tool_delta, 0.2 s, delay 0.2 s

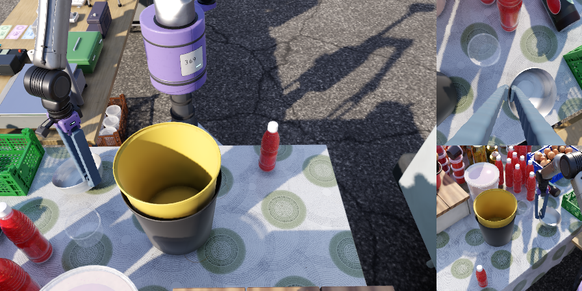R -450 980 717, -1 100 -1, -81 0 58, 2. Camera 1086, 0 75 66, 100 0 0

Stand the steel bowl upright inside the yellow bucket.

R501500402501499500498
